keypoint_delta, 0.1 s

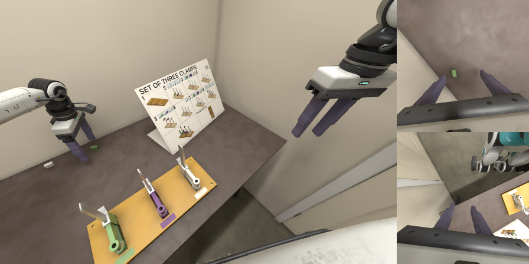R 301 269 264, 0 100 0, -100 0 -8, 50. L -464 458 356, -11 99 -4, 29 0 -96, 105. Base. Camera 1337, 0 72 70, 100 0 0

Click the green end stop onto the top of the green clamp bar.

R500500500 L500520504495500517505500483 B500500500
